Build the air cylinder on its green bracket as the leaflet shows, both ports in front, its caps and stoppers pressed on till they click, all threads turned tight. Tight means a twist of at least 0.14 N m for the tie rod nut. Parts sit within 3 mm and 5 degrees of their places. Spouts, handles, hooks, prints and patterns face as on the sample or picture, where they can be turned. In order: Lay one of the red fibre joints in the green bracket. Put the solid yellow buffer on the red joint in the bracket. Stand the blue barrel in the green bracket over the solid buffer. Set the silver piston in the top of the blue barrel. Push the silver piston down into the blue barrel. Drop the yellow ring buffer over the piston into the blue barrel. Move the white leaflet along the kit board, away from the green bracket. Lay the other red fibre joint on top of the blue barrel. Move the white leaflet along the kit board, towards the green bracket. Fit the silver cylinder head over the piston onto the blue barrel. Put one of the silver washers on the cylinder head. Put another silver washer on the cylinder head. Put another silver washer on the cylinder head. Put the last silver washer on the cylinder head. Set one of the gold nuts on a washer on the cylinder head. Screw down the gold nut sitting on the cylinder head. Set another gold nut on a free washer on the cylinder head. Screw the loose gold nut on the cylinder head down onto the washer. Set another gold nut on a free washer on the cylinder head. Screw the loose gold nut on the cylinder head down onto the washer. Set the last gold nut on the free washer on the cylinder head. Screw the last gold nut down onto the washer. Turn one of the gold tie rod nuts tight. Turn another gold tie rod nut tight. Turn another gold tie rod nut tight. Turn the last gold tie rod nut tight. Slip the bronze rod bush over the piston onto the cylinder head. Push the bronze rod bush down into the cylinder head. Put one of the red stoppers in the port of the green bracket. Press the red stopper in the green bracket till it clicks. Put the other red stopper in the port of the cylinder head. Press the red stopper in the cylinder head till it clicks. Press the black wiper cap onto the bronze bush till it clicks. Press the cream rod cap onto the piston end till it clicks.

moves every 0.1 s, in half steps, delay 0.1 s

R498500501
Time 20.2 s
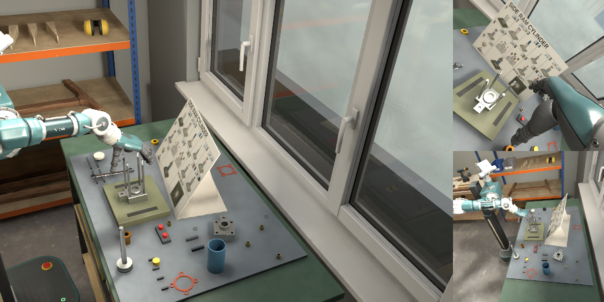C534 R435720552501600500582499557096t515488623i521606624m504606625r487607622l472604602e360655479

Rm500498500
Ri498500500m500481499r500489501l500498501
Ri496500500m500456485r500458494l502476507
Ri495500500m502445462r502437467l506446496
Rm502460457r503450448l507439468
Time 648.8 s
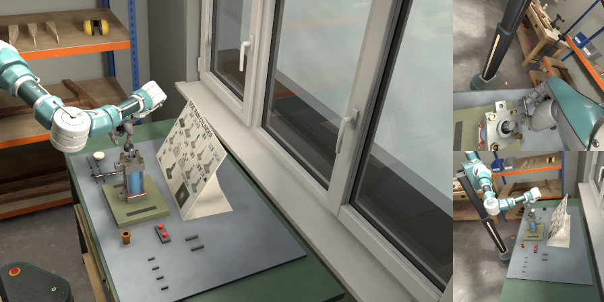C534 R423718580496600498402497521012t515528625i515566626m506543575r490540566l479539560e403667514

R496450501
R497440499e508478497
R497444499e511464496
R497458499e507474495
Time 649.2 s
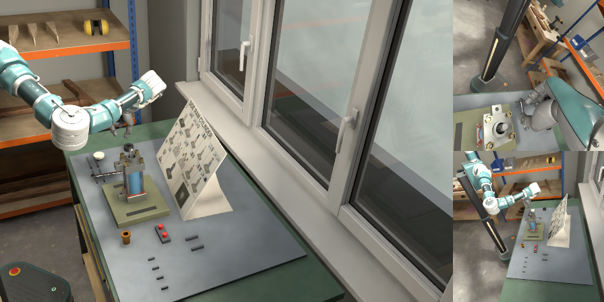C534 R423707580496600499402497521012t515528625i515566626m506543575r490540566l479539560e404663513

R498476501e504488501
R498490501
hold
hold
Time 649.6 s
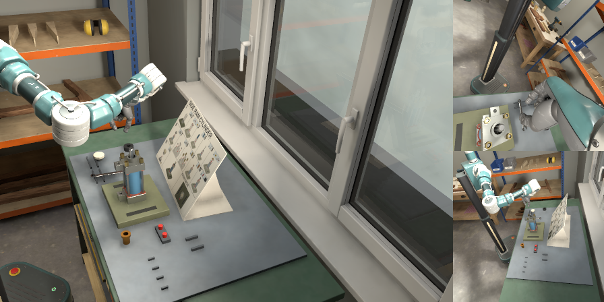C534 R423704580496600498402496521012t515528625i515566626m506543575r490540566l479539560e404662513

B498499500
B489495500
B475489499
B461483498
B452478497
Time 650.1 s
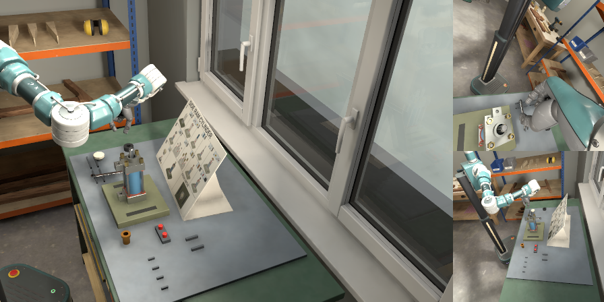C534 R423704575496600498402497521012t515528625i515566626m506543575r490540566l479539560e404662503

B448476497
B450477498
B458481499
B470487499
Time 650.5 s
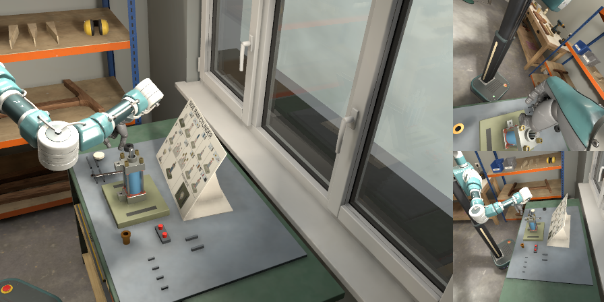C534 R424704548496600499403496522012t515528625i515566626m506543575r490540566l479539560e404662480

B485494500
hold
hold
hold
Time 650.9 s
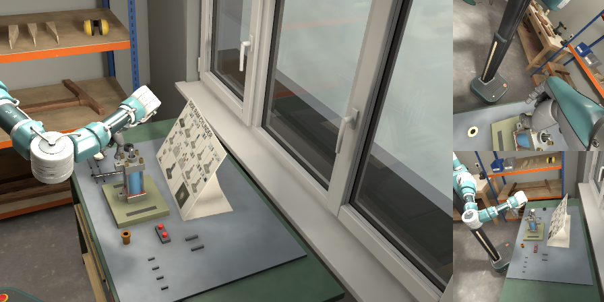C534 R423704542496600499403496522012t515528625i515566626m506543575r490540566l479539560e404661476

hold
hold
hold
hold
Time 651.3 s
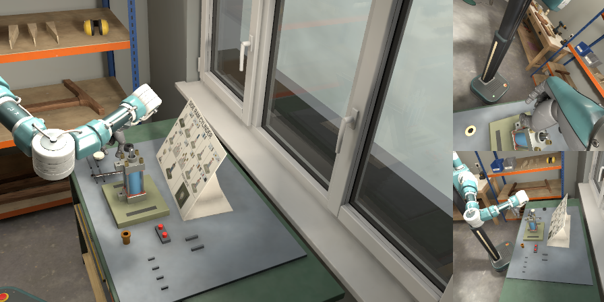C534 R423704543496600499402496522012t515528625i515566626m506543575r490540566l479539560e404662476

hold
hold
hold
R499504504506496500500
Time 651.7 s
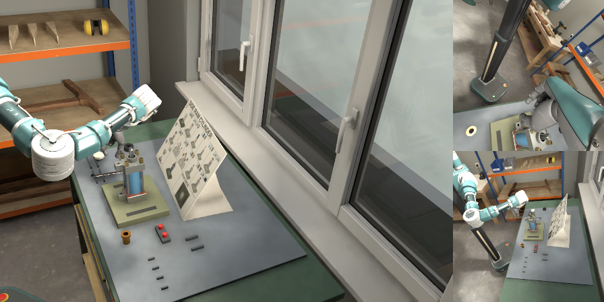C534 R423704543496600499402496522012t515528625i515566626m506543575r490540566l479539560e404662476

R500508511513492500500
R502514518521490499500
R504520524525486500500
R504524528530482500500
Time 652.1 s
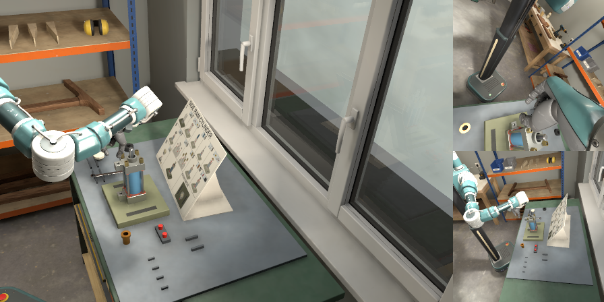C534 R424706546496600509401495516012t515528625i515566626m506543575r490540566l479539560e404664477

R504526530534482499500
R506526530534482499500
R506526530534482499500e503510509
R504526530534482499500
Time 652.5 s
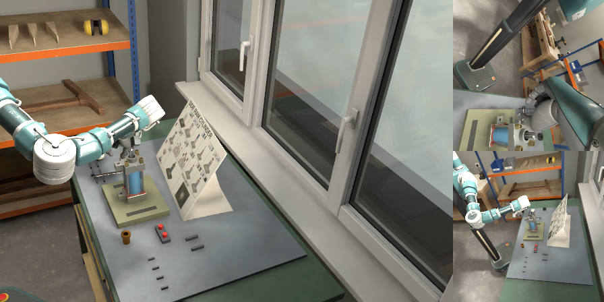C534 R426712553494595531400493501012t515528625i515566626m506543575r490540566l479539560e404666479

R504526530534482499500
R504526530534480499500
R507528532534482499500
R506526530532482500500
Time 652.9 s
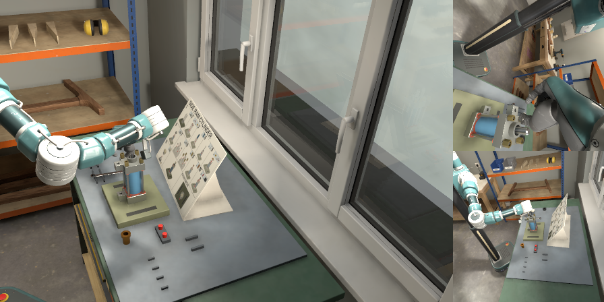C534 R427717560489585552401496486012t515528625i515566626m506543575r490540566l479539560e405670482

R505522526528484501500
R502516518521488499500e507510519
R500512513515494499500
hold
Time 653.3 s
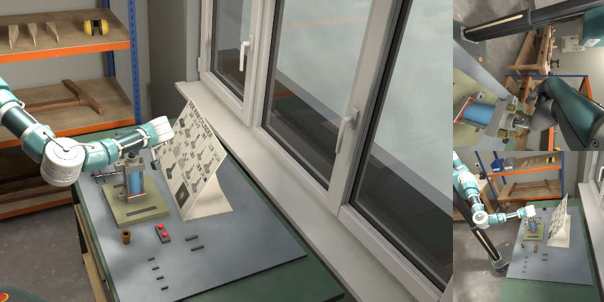C534 R429721566483574565403499476012t515528625i515566626m506543575r490540566l479539560e405673486

R496500501502498499500
hold
R497498499
hold
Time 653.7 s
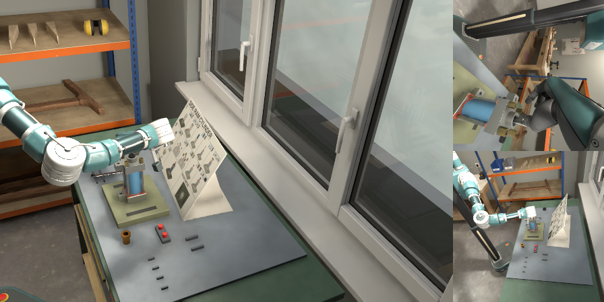C534 R429722566483573566403500475012t515528625i515566626m506543575r490540566l479539560e406673486

hold
R497498497
hold
R497498497
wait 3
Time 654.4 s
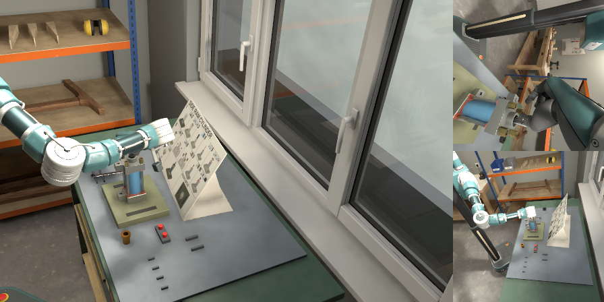C534 R429722566483573566403500475012t515528625i515566626m506543575r490540566l479539560e405673486

R497510499500502500500
R499520496
R499526496500502500500
R497524497
R497522499
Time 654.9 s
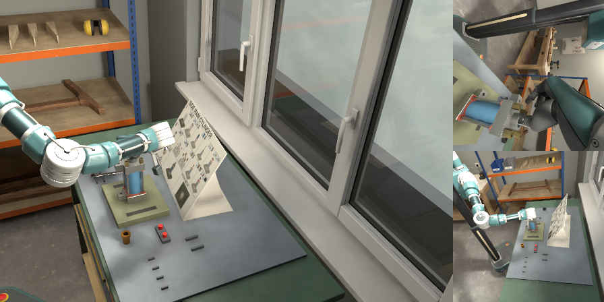C534 R429726565483573566403500476012t515528625i515566626m506543575r490540566l479539560e405675486

R498518501
R497512499
hold
hold
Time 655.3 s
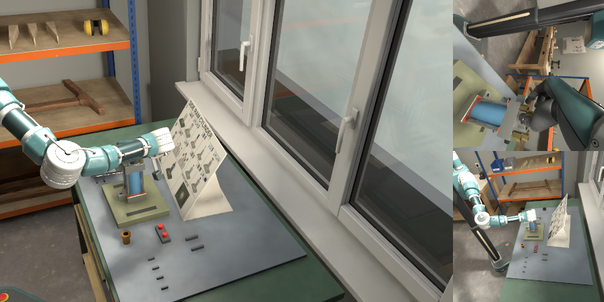C534 R429729565484573566403500476012t515528625i515566626m506543575r490540566l479539560e404677487

R496498499
Rt500503500i500496500
Rt500505500i500493500
Rt500505500
Rt500505500i501493500
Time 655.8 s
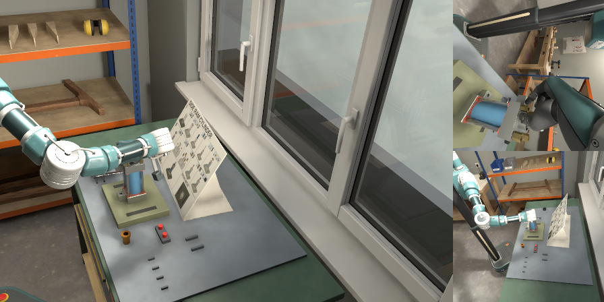C534 R429729565484573566403500476006t515531625i515561626m506543575r490540566l479539560e404677487

Rt500505500i501493500
Rt500502499i501497499
Rt501517494i503482492m500500498r500500498l500500499
Rt504533484i507468481m500500497r500500497l501500497
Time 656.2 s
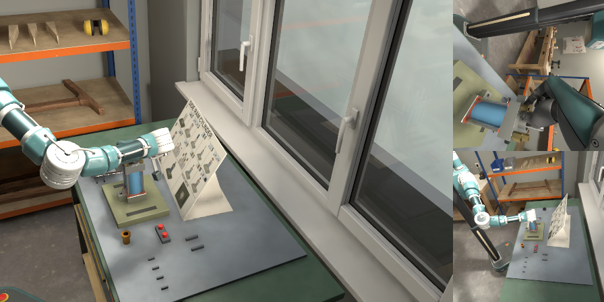C534 R429729565484573566403500476003t515533625i516558626m506543574r490540566l478539560e404677487

Rt506542476i509460473m500500497
Ri509461474m500500497r500500497l501501497
Ri509461474m500500497r500500497
Ri509460474m500500497r500500497l500500498
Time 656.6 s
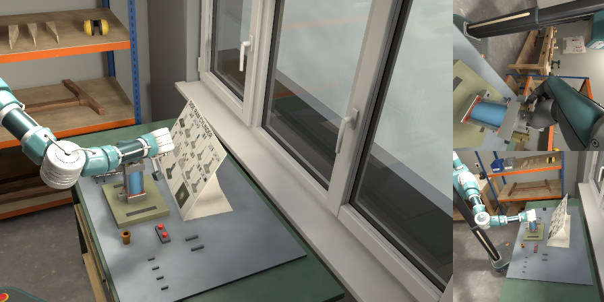C534 R429730565484573566403500476000t515536624i516556625m506544571r490540562l479540556e404677487

Rt506540477m500500497r500500497l500500498
R496498499502504499500
R495498498502516499500m500500497r500501497l500501498
R493498498500528500500e477504470
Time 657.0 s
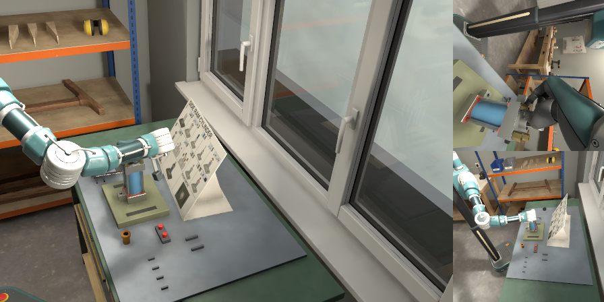C534 R429730565485573567402500478000t516536624i516557625m506544567r490540559l479540554e403677485

R491498499500534500500m500500497l500501498
R491498499500534500500m500500497r500501499
R491498499499534498500
R491496499499536498500
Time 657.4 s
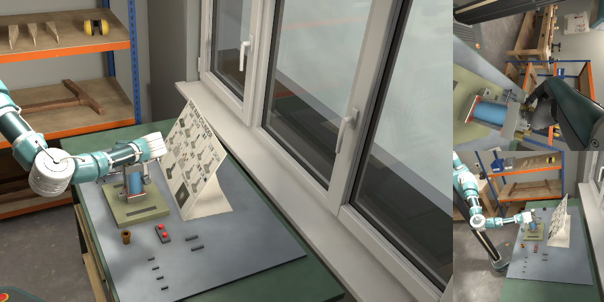C534 R429730565501573568400499502000t516536624i516557625m507544564r490541557l478541552e396679478

R491496499502536499500m500501499r499501499l500501499
R492498501502536499500
R492496501500536500500e462510471
R492496501500536500500e465506472
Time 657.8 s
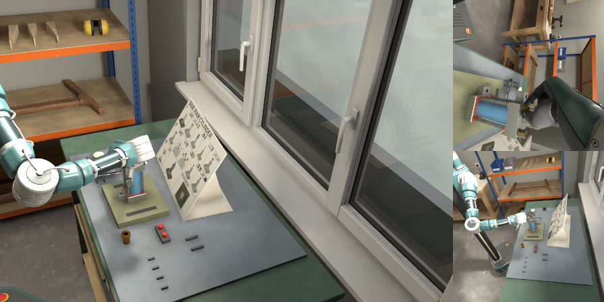C534 R429730565518573566404500527000t516536624i516557625m507545563r490542556l478542551e387683472

R491496503500534500500
R491496503499534498500
R491496503501536497500
R491496503502534499500
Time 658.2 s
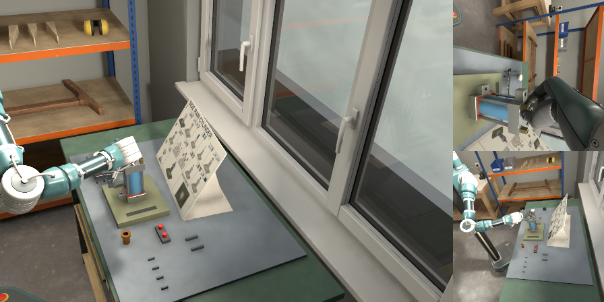C534 R429730565534574559413500550000t516536624i516557625m507545563r490542556l478542551e380684467

R492496503502522499500
hold
hold
R494496502500514500500
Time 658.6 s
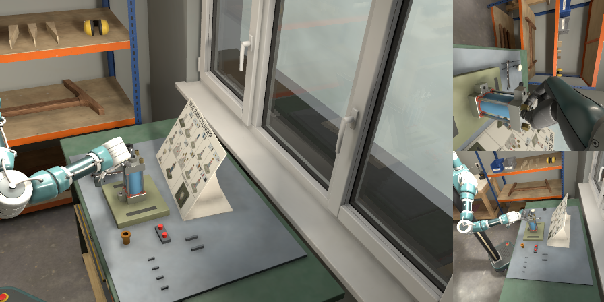C534 R429730565542573554421500561000t515536624i516557625m507545563r490542556l478542551e376685465

R493496505500530500500e482494485
R491494505500536500500e480494484
R491494505499536498500
R494496506499538498500
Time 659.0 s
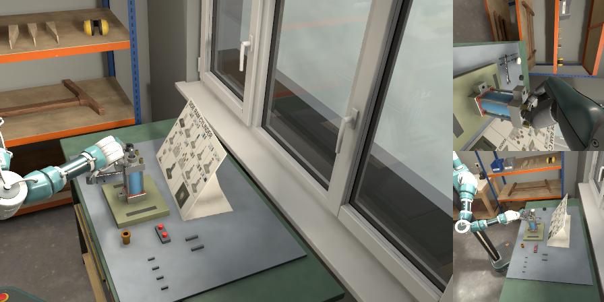C534 R429730565551573545434500575000t515535624i516557625m507545563r490542556l478542551e372684462

R494494506500536500500
R493494505502522499500
R495494504
hold
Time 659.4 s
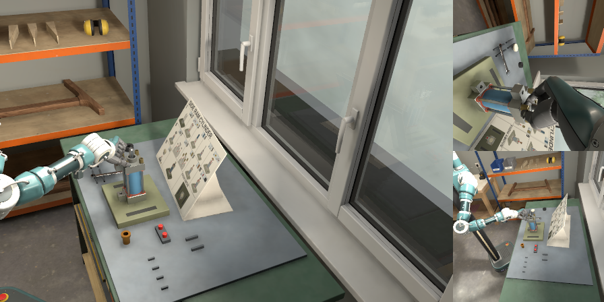C534 R429730566559573534450500587000t515535624i516556625m507545563r490542556l478542551e369686462

hold
R496498501
hold
hold
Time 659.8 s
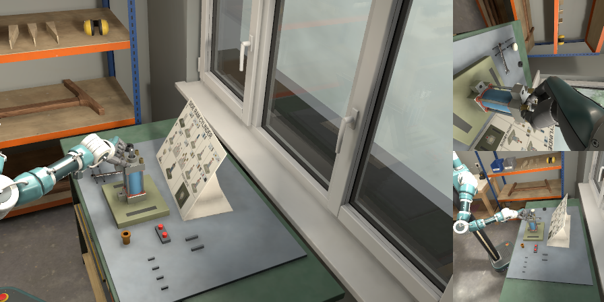C534 R429730565559573534450500587000t515535624i516556625m507545563r490542556l478542551e369686462

hold
R498498501
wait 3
R497496503t506530486i506470484
R495494504t501509497i501490497
Rt500499500i500501500
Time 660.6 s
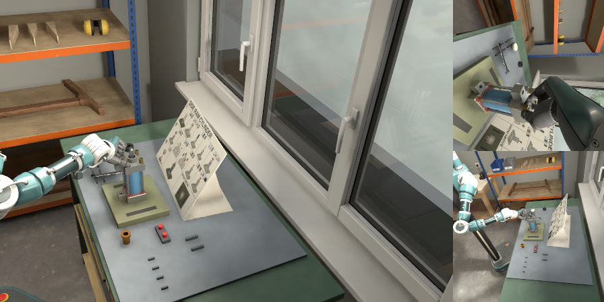C534 R429730566559573534450500587001t515535624i516556625m507545562r490542556l478542551e369686462

R496494501i500502500
R496496501500498500500t500500499i500503500
Rt500500499i500503500
R498502501498494501500t500496499i499506500m500500502r500499502l500499501
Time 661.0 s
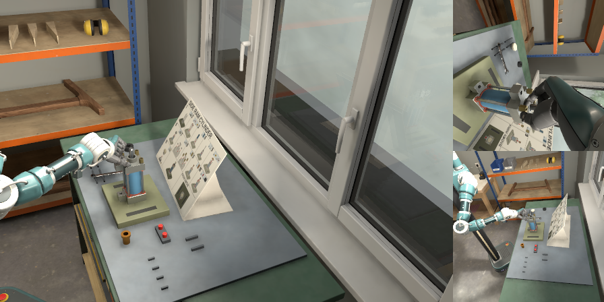C534 R428729566559573535449499586006t515531624i516559625m507545562r490542556l478542551e369685462

R499502498498488501500m500499505r500499504l500498504
R499500498500478500500t500497500i499504500m500497506l501497504
R501500496500470500500t500500501m500499506r500499506l501499505
R502500495500464500500
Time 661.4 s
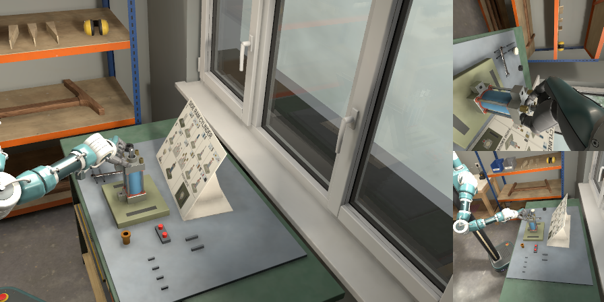C534 R428729566554573541440500580011t515527624i515565625m507543568r490541560l478539555e373683462

R503500497500462500500m500501504r500499505l500500503
R502500499500462500500r500500502
R501500497500462500500r500500502l500500502
R501502497499460498500m499500502
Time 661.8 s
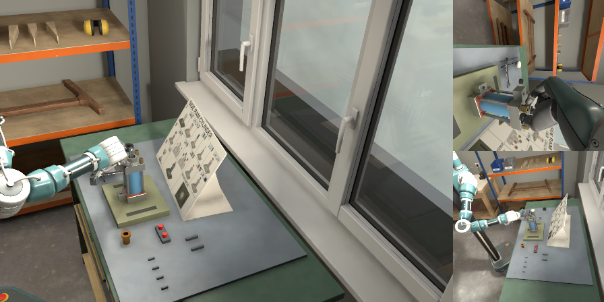C534 R429729565541573554421500561011t515528625i515565626m507543572r490540565l478539558e379683465

R503502497500460500500l501500501
R503500497498460501500
R503500497498462501500
R502500499500462500500e548482530
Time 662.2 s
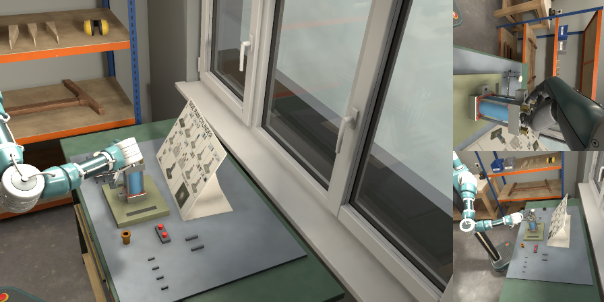C534 R429730565524573564407500536011t515528625i515565626m506543574r490540566l479539559e387682470

R502502499500460500500
R504500499500460500500
R504500499500462500500
R502500499500464500500
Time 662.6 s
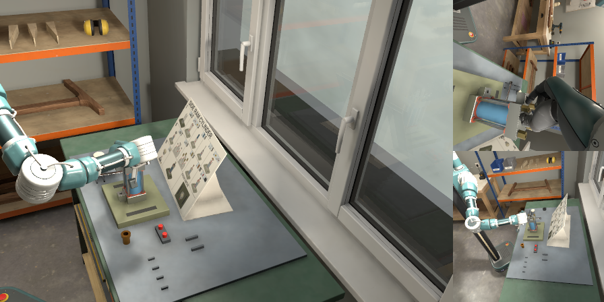C534 R429730565505573569400500508011t515528625i515565626m506543574r490540566l479539559e397678477

R499500498497468499500
R499500498497476499500
R499500498500484500500
R497500499500492500500
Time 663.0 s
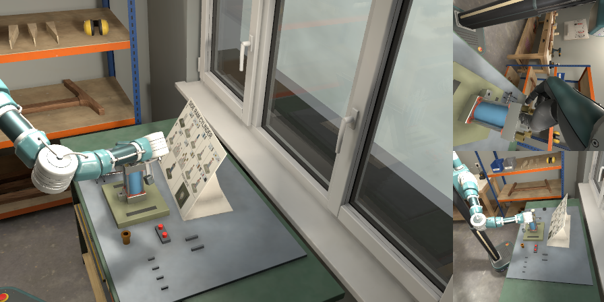C534 R429730564491573568401500487011t514529625i515565626m506543574r490540566l479539559e402676483

Rt501500500
hold
R498498501
hold
Rt501501500
R496496501
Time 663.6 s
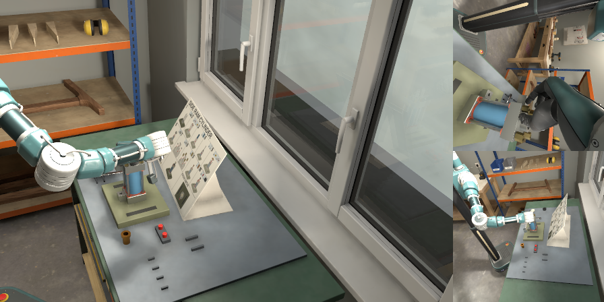C534 R429730565490573567401500485011t515528625i515565626m506543574r490540566l479539559e403676483

R497494503
hold
R497498503
hold
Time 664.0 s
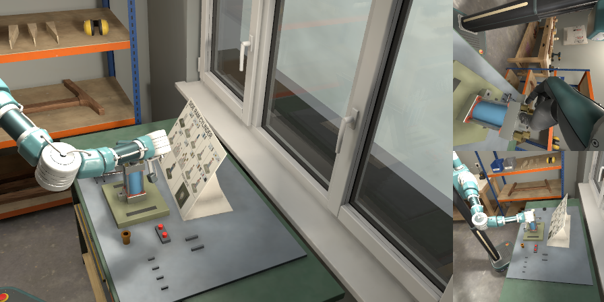C534 R429729565490573567401500485010t515529625i515565626m506543574r490540566l479539559e403676483

Rt500499500
R497498499t500503500i500497500
Rt500505500i501495500
Rt500505500i501494500
Rt499505500i500494500
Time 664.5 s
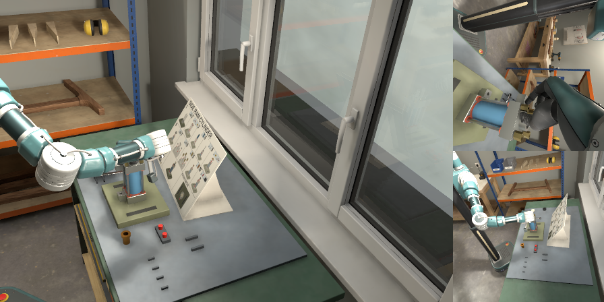C534 R429729565490573567401500485005t515533625i516562626m506543574r490540566l479539559e403676484

Rt500505500i500495500
Rt501507498i501493498
Rt502523490i504477489m500500498r500500498l500500498
Rt505537480i508464479m500500497r500500497
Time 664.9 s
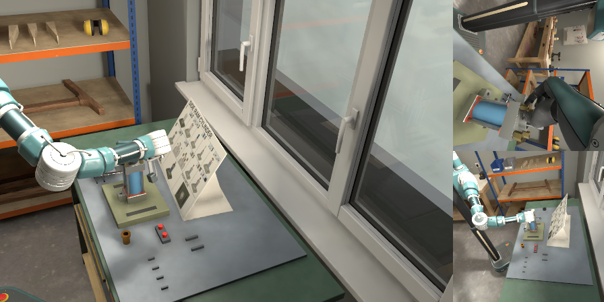C534 R429729565490573568401500485000t515535625i518558626m506543574r490540566l479539559e403676484

Rt506541476i507461474r500500497l501500497
Rt505541476i506461474m501500497r500500497
Ri508461475m501500497r500500497l501501498
Rm500500497r500500497l500500498
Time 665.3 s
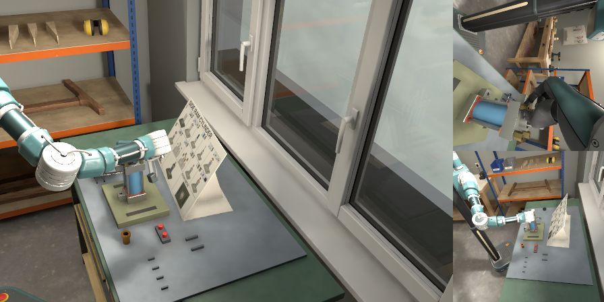C534 R429730565490573567401500485000t515536624i516557625m507543570r490540562l479540556e403676484

Rm500500497r500500497l500500498
hold
Rt507540477m500500497r500501497l500501498
R496496499
Rm500500497l500501498
hold
Rm500501498r500501499l500501499
hold
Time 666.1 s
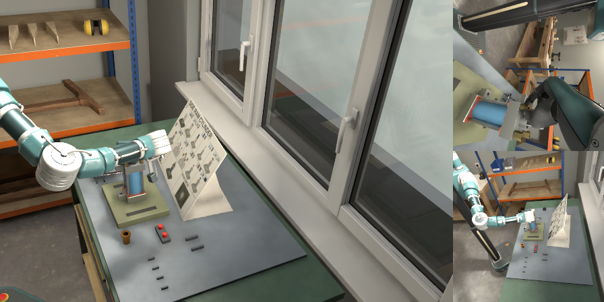C534 R429729565490573567401500485000t515536624i516557625m507544563r490541557l478541551e403676484

hold
R494496500500510500500r499501499e494498489
R493496498500522500500e481504477
R491496499502528499500
R491496499502528499500
